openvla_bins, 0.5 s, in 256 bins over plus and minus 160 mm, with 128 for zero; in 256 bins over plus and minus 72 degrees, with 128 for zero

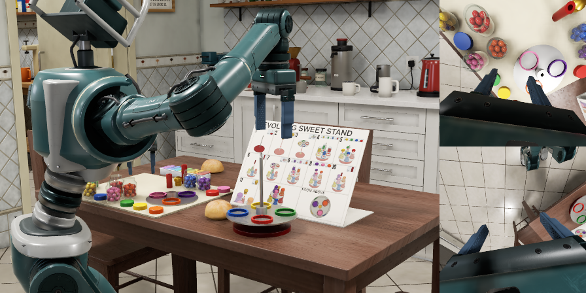R 109 -38 1304, 1 98 18, -37 -17 91, 110. L -261 79 2131, 2 95 32, 100 -5 7, 64. Base. Camera 575, -2 -98 -18

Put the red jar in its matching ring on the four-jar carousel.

128 128 128 128 128 128 255 62 121 184 115 110 122 148 128 128 128
